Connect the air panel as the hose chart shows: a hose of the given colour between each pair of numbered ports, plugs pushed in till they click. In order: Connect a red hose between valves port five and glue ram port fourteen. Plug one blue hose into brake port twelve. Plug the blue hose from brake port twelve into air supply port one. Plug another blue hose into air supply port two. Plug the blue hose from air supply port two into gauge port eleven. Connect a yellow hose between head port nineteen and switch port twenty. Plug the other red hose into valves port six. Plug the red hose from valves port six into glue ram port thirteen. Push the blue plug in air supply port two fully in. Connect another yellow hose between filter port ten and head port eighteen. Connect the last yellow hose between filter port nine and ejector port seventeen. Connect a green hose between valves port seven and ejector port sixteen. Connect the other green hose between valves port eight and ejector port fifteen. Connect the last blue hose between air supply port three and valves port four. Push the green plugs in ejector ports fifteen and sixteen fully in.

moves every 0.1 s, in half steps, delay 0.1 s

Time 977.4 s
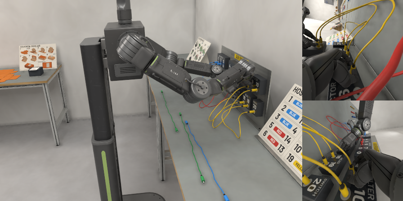C522 R624618569560578516483493598002t516527591i516547592m506538553r492536547l482535543e543594500 L620649605563577498495507600002t515472590i516452592m506462553r491464547l482465543e524595637

hold
L498498499
hold
hold
hold
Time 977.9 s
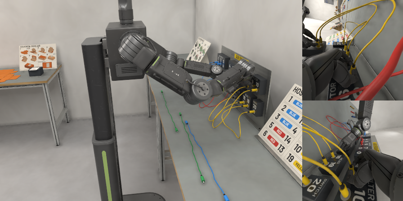C522 R624618569560578516483493598002t516527591i516547592m506538553r492536547l482535542e543595499 L620649605563577498494507600002t515472590i516452592m506462553r491464547l482465543e523595639

Rt501512494i502489494 Lt501489494i502512493
Rt500500499i500499500 Lt501500500i500501500
Rt500499500i500501500 Lt500501500i500499500
Rt500498500i501502500 Lt500502500i500498500
Rt500498500i500502500 Lt500502500i500498500
Rt500497500i500503500 Lt500503500i500497500
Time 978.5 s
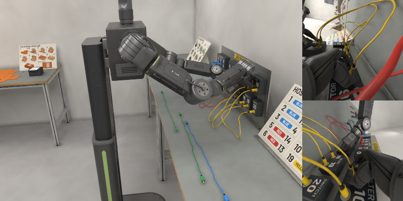C522 R624618569560578516483493598004t516526591i515548592m506538553r492536547l482535542e543595499 L620648605563577498494507600004t515474590i516451593m506462553r491464547l482465543e523595639

Rt499493500i499509500m500499503r500500501l500499503 Lt499507501i498491499m500501503r500502502l500500501
Rt499496500m500500505r500498505 Lt499504500i498493499m500501506r500501502l501502505
Rt499499500m500500505l500498507 Li499495499m500501506r500502505l500501505
Ri499501499m500500505r500499503 Lt500499500i500499500m500500505r500500504l500501504
R498496499m500500504r500500502l499499505 L496494498t500499500m500500504r500500502l500501504
